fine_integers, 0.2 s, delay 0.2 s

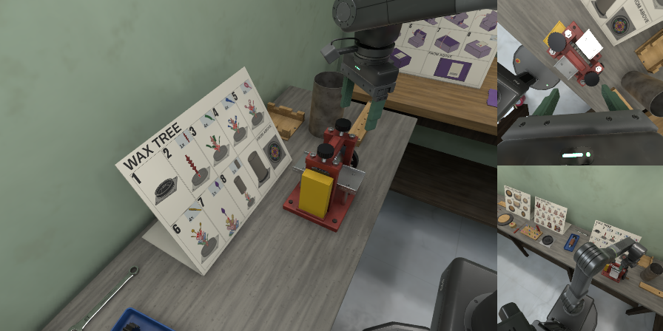R 442 -225 243, 0 0 -100, 79 -61 0, 82. Camera 326 355 626, 42 -59 -69, -84 -54 -5
44182,-22539,24262,28221,13779,29,8198

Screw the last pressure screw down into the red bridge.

36752,-19666,26597,20335,23953,-3,8958
